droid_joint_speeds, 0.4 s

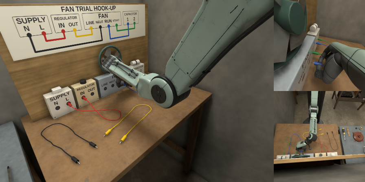R joints -7 23 73 -40 -76 106, 737 -49 49, 45 2 -89, 5 -100 0, 1, tips 23 41 128, 25 66 131, 8 54 75, -13 52 67. Torso joints 694. Base. Camera -18 317 465, 75 -46 -48, -54 -84 -4

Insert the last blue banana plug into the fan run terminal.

[0.00, 0.03, -0.06, -0.01, 0.02, 0.02, 1.00, 0.000, 0.000, 0.000, 0.000, 0.000, 0.000, 0.000, 0.000, 0.000, 0.000, 0.000, 0.000, 0.000, 0.000, 0.000, 0.000]
